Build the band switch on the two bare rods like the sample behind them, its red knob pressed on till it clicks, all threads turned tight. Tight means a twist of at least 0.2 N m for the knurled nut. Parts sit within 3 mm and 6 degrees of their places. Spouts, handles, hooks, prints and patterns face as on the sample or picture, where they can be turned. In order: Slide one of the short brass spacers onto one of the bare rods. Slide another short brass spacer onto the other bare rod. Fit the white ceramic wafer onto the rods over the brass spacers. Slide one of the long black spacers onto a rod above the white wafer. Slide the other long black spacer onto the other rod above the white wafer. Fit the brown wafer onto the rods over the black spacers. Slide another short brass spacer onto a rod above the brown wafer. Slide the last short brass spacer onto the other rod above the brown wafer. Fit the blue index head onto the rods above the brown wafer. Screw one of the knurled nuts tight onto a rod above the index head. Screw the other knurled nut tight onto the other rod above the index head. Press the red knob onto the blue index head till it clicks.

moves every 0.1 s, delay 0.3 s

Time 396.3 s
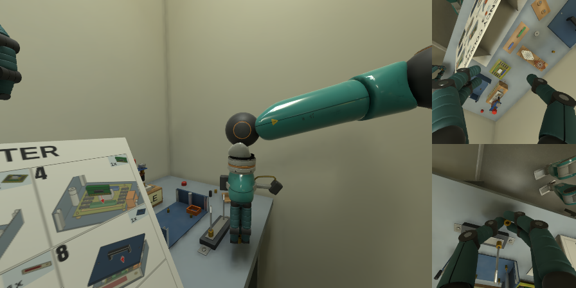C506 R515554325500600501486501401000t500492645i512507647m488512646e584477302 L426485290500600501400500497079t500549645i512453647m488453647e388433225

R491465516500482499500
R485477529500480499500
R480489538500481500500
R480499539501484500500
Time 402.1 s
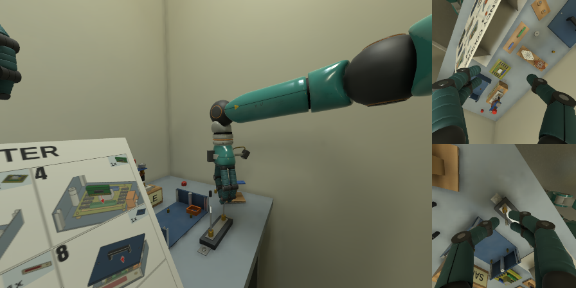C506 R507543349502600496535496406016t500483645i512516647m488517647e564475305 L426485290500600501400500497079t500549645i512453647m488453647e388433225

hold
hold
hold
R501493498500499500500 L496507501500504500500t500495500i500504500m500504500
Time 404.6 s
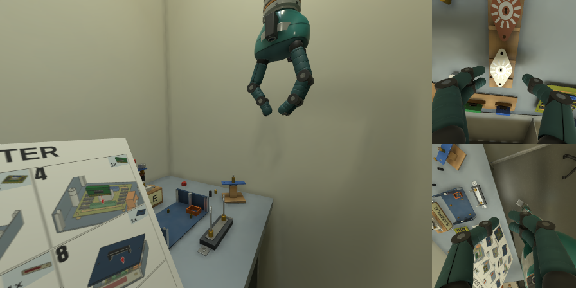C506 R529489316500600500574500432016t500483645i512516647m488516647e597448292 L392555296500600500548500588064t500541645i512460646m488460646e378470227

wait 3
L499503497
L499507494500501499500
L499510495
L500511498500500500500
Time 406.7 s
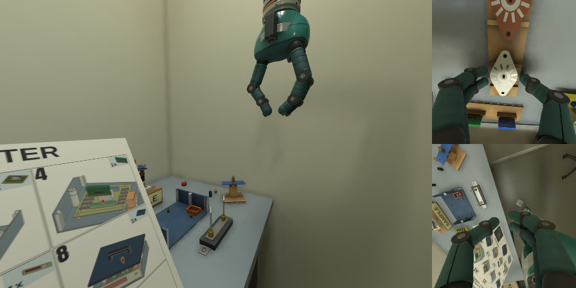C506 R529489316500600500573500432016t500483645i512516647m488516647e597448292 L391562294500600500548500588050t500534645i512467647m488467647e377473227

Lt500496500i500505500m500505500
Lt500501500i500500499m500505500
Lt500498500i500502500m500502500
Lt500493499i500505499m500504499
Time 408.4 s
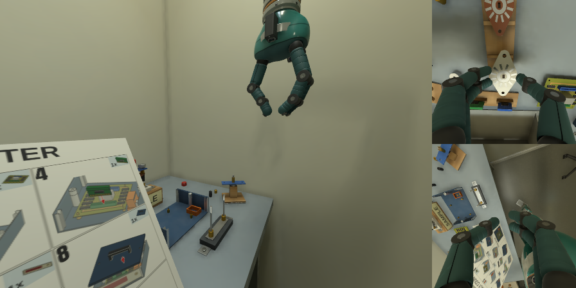C506 R529489316500600500573500432016t500483645i512516647m488516647e597448292 L396547297500600501557500582041t500529645i512471646m488473647e379465228

L535461518500530500500
L536461518500532500500
L536461519499533500500
L536461519499532500500
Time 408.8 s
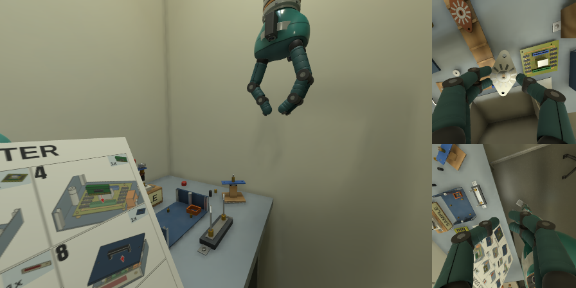C506 R529489316500600500573500432016t500483645i512516647m488516647e597448292 L412530304500600500585500553041t500529645i512471646m488473647e385458237

L536461518500532499500
L536461518500532499500
L535461518500530500500
L536462518500527500500
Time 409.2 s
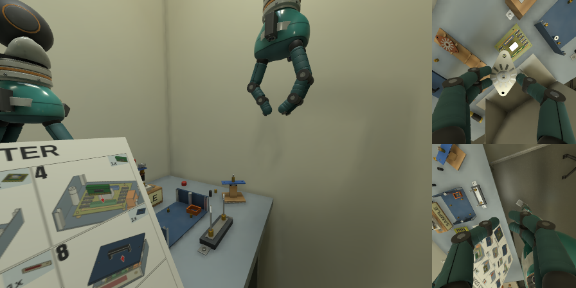C506 R529489316500600500573500432016t500483645i512516647m488516647e597448292 L428513312500600500600500507041t500529645i512471646m488473647e395453246

L534464517500523500500
L530467515500518500500
L523474511500512500500
L514484507500507500500
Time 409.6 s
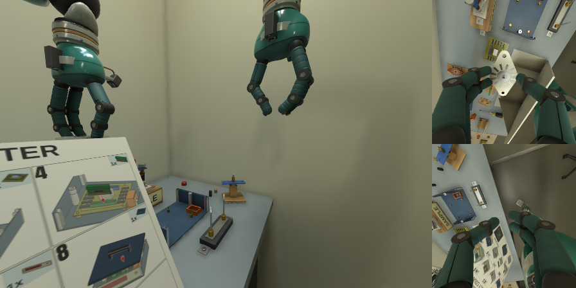C506 R529489316500600500573500432016t500483645i512516647m488516647e597448292 L444496319500600500593500464041t500529645i512471646m488473647e410447256

L507493504
L502498502501501500500
hold
hold
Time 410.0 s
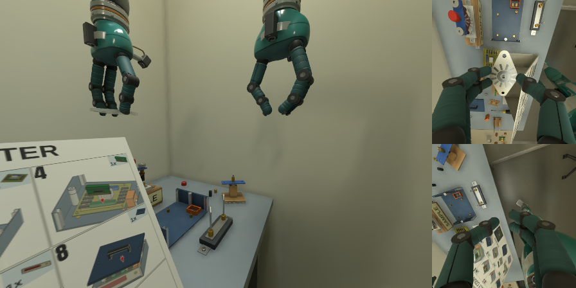C506 R529489316500600500573500432016t500483645i512516647m488516647e597448292 L452486324500600499586500449041t500529645i512471646m488473647e419444259

hold
B500497500
B500492500
L501500500 B499487501
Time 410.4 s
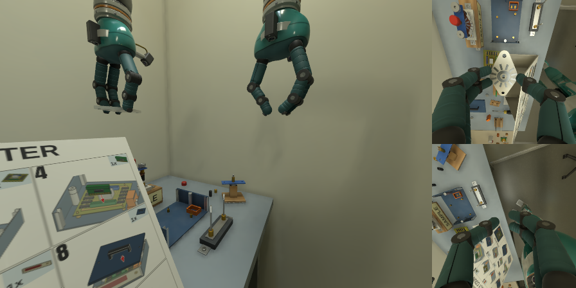C506 R529489316500600500573500432016t500483645i512516647m488516647e597448292 L453486324500600500586500449041t500529645i512471646m488473647e419444259

B499482501
B499477501
B499473501
B499470502
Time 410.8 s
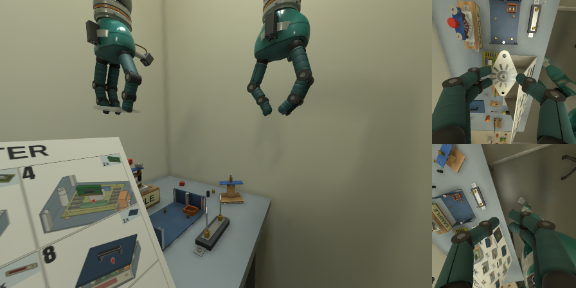C506 R529489316500600500573500432016t500483645i512516647m488516647e597448292 L452486324500600500586500449041t500529645i512471646m488473647e419444259

B499467502
B498465502
B498464501
B498464501
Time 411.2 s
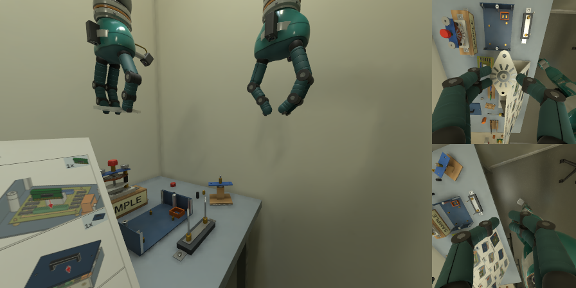C506 R529489316500600500573500432016t500483645i512516647m488516647e597448292 L452486324500600500586500449041t500529645i512471646m488473647e419444259

B499465502
B499467502
B499469502
B498471501
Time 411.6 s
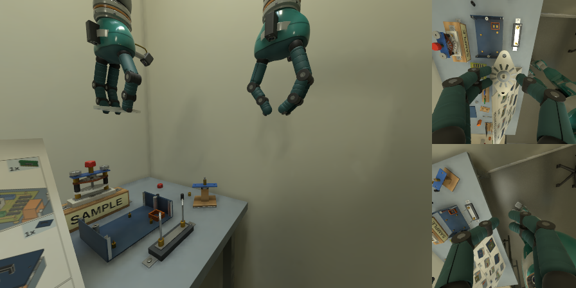C506 R529489316500600500573500432016t500483645i512516647m488516647e597448292 L452486324500600500586500449041t500529645i512471646m488473647e418444259

B499475501
B499479501
B499484501
B499489501
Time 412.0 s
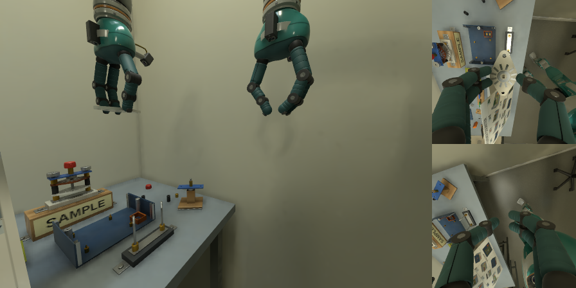C506 R529489316500600500573500432016t500483645i512516647m488516647e597448292 L452486324500600500586500449041t500529645i512471646m488473647e418444259

hold
hold
hold
hold
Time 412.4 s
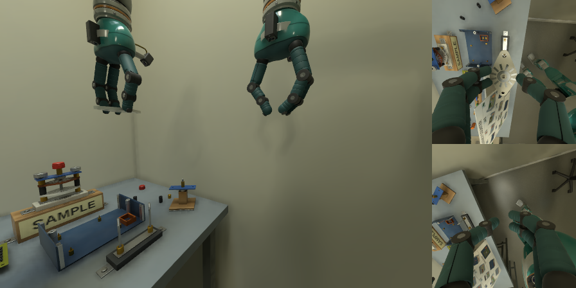C506 R529489316500600500573500432016t500483645i512516647m488516647e597448292 L452486324500600500586500449041t500529645i512471646m488473647e418444259

hold
L501501500
L500508500
L500518500
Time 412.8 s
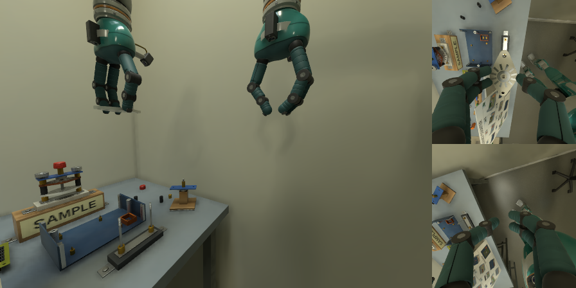C506 R529489316500600500573500432016t500483645i512516647m488516647e597448292 L452486324500600500586500449041t500529645i512471646m488473647e419444259

L501532500
L502544501
L502551501
L502554501
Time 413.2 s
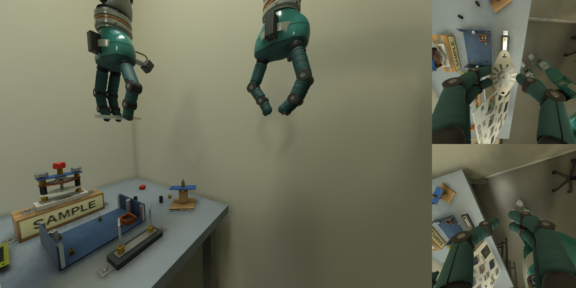C506 R529489316500600500573500432016t500483645i512516647m488516647e597448292 L453494324500600500586500449041t500529645i512471646m488473647e416448259

L502555500
L503555500
L502552500
L501547500500501500500
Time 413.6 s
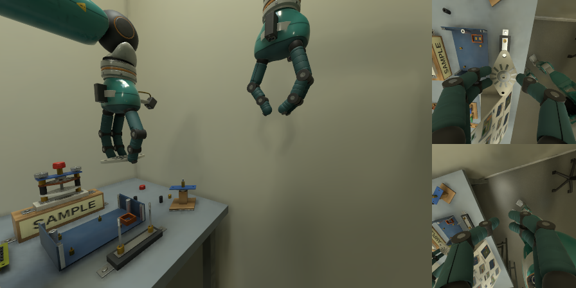C506 R529489316500600500573500432016t500483645i512516647m488516647e597448292 L454517324500600500586500449041t500529645i512471646m488473647e413459261

L501535500
L501523500
L500510500
hold
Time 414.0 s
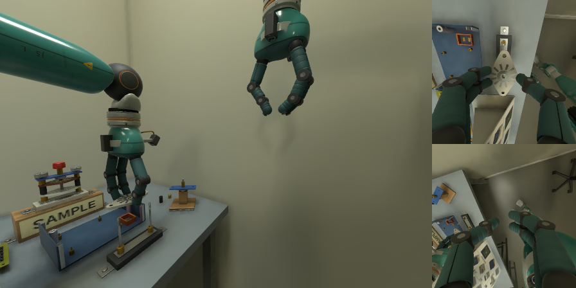C506 R529489316500600500573500432016t500483645i512516647m488516647e597448292 L454537324500600500586500448041t500529645i512471646m488473647e413470262

L500500500
hold
hold
hold
hold
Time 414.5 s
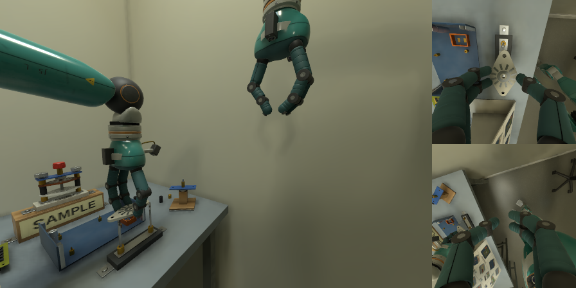C506 R529489316500600500573500432016t500483645i512516647m488516647e597448292 L454540324500600500586500448041t500529645i512471646m488473647e413471263

L500500502
L501500504
L502500505
L502500505500501500500
L501500505
L501502504
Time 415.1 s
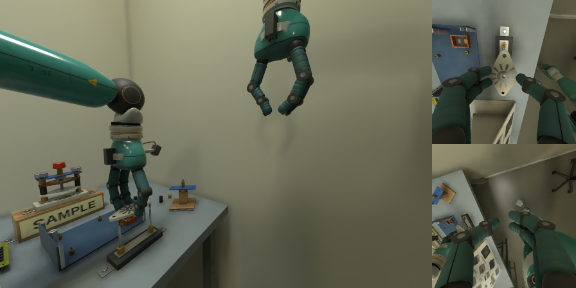C506 R529489316500600500573500432016t500483645i512516647m488516647e597448292 L455540326500600500586500448041t500529645i512471646m488473647e415472263

L501503503
L501505501
L500506500
L500506500
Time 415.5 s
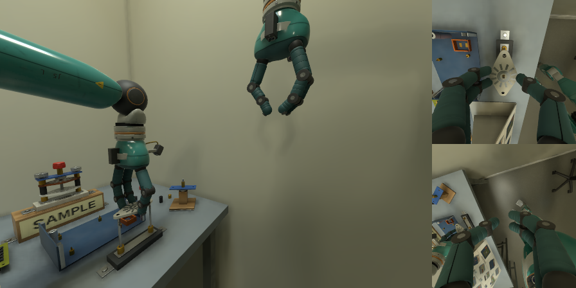C506 R529489316500600500573500432016t500483645i512516647m488516647e597448292 L455541327500600500585500448041t500529645i512471646m488473647e417472264

L500504500
hold
hold
hold
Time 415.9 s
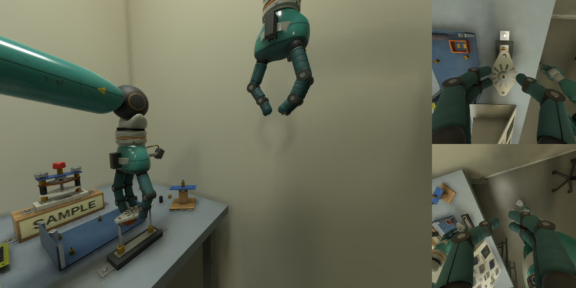C506 R529489316500600500573500432016t500483645i512516647m488516647e597448292 L455543328500600500585500448041t500529645i512471646m488473647e417474264

L499507500
L500514500
L500520500
L500521500500501500500
L500520499
